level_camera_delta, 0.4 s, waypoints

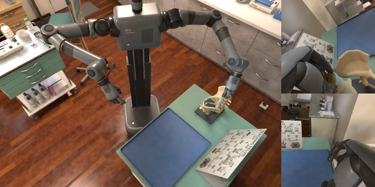R -136 914 605, 43 89 17, 26 6 -96, 28, tips 17 16 108, 27 77 109, 6 43 74, -13 40 67. L 535 1093 746, -2 100 -3, 39 4 92, 23, tips 18 -28 124, 25 -68 125, 6 -66 124, -13 -42 57. Base. Camera 1389, -3 82 57, 100 3 0

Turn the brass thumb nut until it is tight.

R500500500500500500499t500500500i500500500m500500500r500500500 L501501500501454500508t500505500i501494500m500495500r500500501 B500500500
